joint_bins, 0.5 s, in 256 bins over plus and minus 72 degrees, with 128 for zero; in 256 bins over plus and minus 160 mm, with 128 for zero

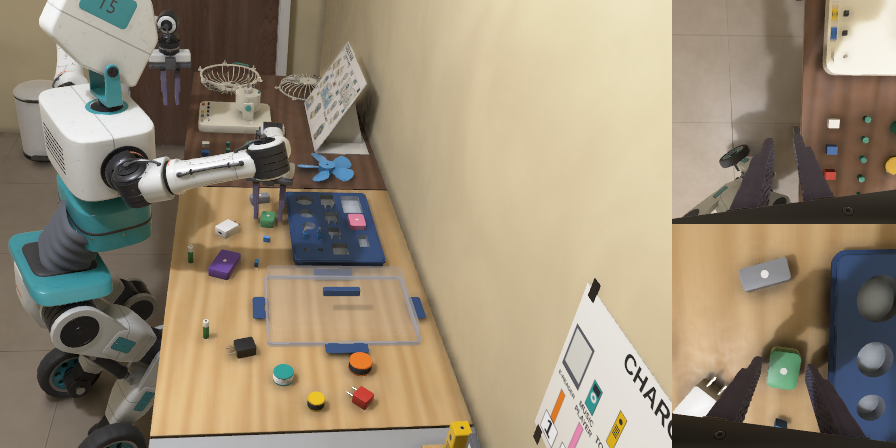R joints 112 36 -116 103 -75 74 8, 452 -161 29, 0 0 -100, 80 -60 0, 58. L joints 137 71 -119 103 -73 102 102, 400 400 162, 1 0 -100, 95 -31 0, 26. Torso joints 211. Base. Camera -403 -1572 1091, 52 66 -55, 82 -56 10

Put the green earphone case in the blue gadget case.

130 128 129 128 130 130 127 55 128 128 128 128 128 128 128 51 128 128 128 128
